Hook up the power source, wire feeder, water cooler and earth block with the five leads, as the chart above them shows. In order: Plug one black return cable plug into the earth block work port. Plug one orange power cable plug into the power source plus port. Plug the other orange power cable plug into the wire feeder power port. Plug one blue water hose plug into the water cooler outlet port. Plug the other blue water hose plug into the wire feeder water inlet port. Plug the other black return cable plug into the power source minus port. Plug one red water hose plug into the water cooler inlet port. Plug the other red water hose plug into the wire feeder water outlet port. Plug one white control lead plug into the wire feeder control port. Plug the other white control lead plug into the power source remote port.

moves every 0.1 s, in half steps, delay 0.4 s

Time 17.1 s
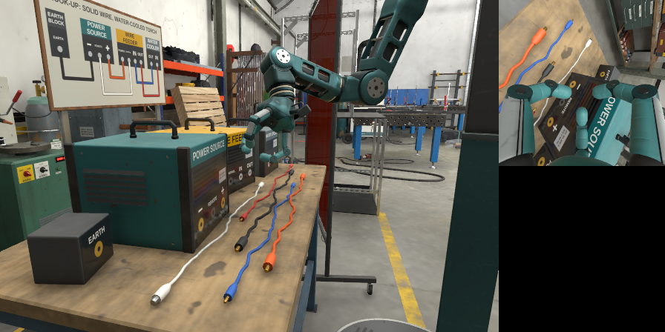C513 R502528426446572456417446512036t500474636i523513637m477513637e581492470

hold
hold
hold
B500500500
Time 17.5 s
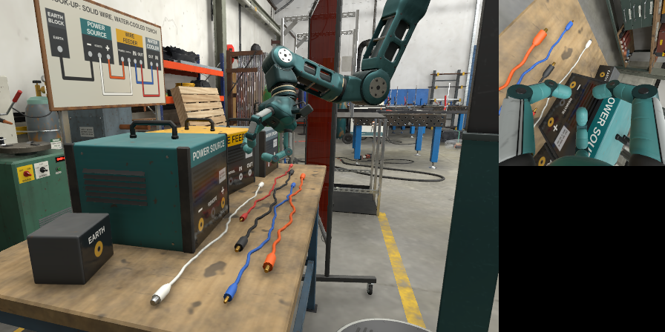C513 R503528425446572456417445512036t500474636i523513637m477513637e581492470

R500508500e500508500
R500520500e500520500
R500534500e500534500
R500544500e500542500
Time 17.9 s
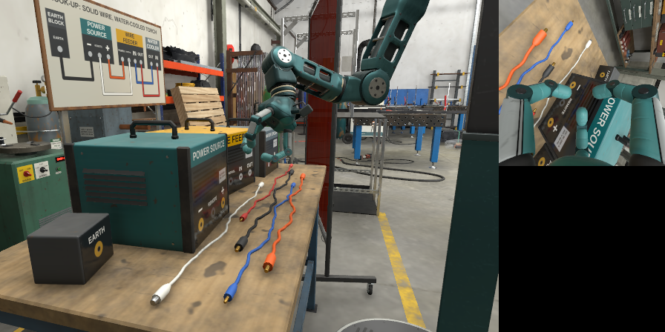C513 R503528425446572455417445512036t500474636i523513637m477513637e581492470

R500554500e503544501
R500548500e501542502
R500542500e500542500
R500542500e500542500
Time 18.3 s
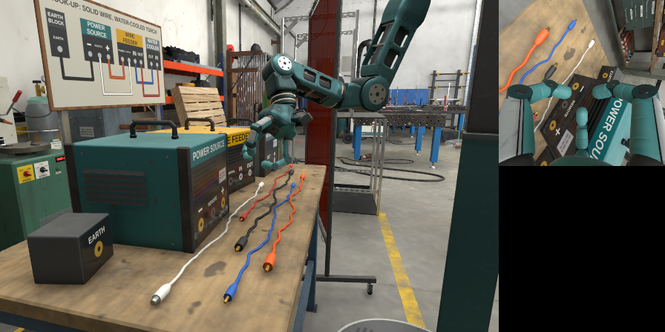C513 R503534425446572455417445512036t500474636i523513637m477513637e581496470

R500542500e500542500
R501542502e500542500
R501540502e500542500
R500540500e500542500
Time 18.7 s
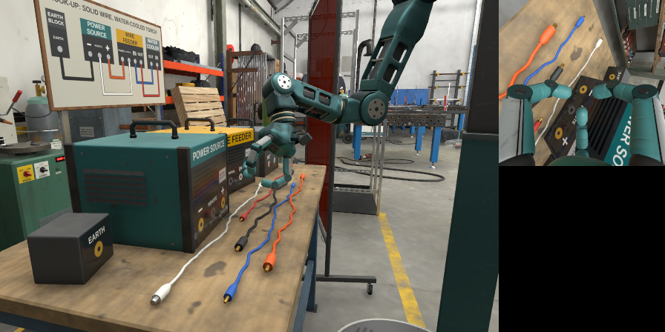C513 R503544425446572455417445512036t500474636i523513637m477513637e582505470

R500540500e500542500
R500536500e500540500
R500526500e497538499
R500512500e497522499
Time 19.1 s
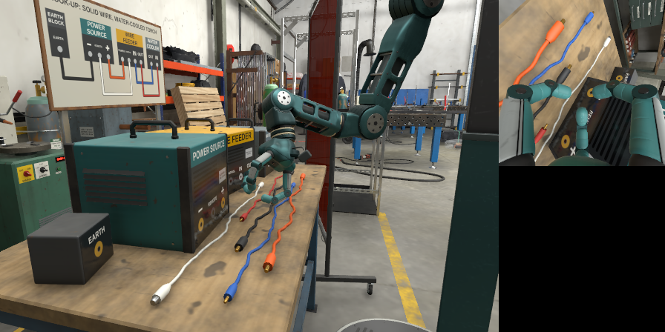C513 R503553425446572455417445512036t500474636i523513637m477513637e582515470

hold
hold
hold
hold
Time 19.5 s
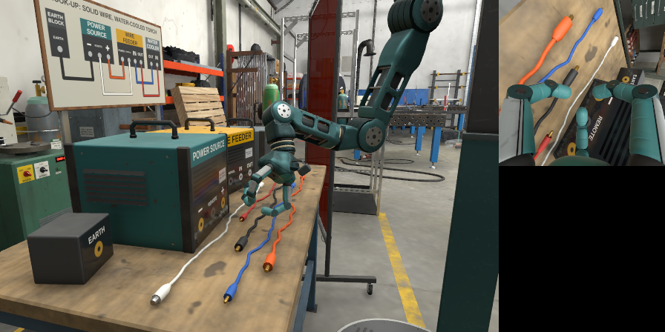C513 R503560425446572455417445512036t500474636i523513637m477513637e581524470

R494510497498500497500
R488522491497500490500
R477538483494498481500
R469552478493498474500
R469558478493498474500
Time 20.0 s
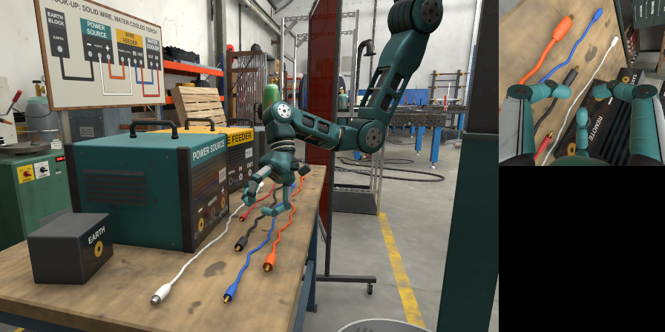C513 R503560425446572455417445512036t500474636i523513637m477513637e581524470

R474558482492498477500
R485550490496498484500
R493540495498498492500
R499528498
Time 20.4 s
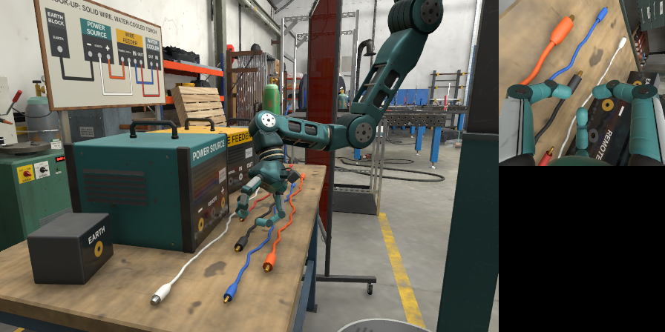C513 R499568422456576452411457513036t500474636i523513637m477513637e572520468

R500522500t500501501i498499500m502499500
R500524500503502501500t500504501i496497500m504497500
hold
Rt500503502i496497500m505497500
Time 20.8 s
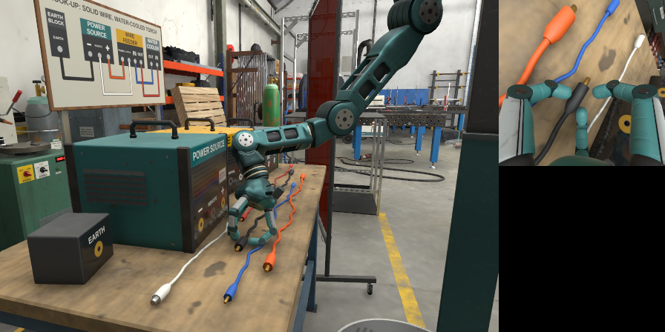C513 R495579418467578448406469513036t500474636i523513637m477513637e559511466

Rt500503502i495497500m505497500
hold
Rt500498501i495497500m500500499
Ri495497500
